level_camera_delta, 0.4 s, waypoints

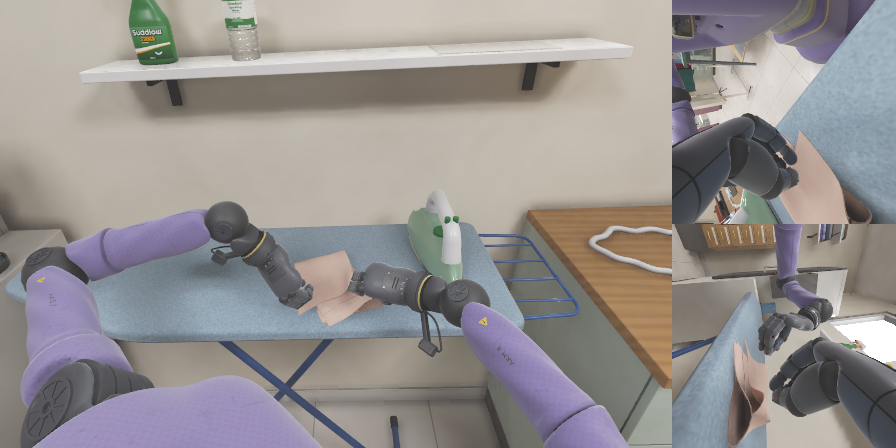R 33 477 562, -25 61 75, -88 -46 7, 0, tips 17 36 105, 26 44 106, 7 44 106. L -88 492 589, 46 65 60, -42 -43 80, 3, tips 17 -30 105, 26 -48 106, 7 -48 106. Camera 1420, -2 51 86, 100 5 0

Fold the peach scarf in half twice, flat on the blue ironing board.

R500500500t500501499i500498499m500499500 L505522495500501501497t502478492i500515493m500509497
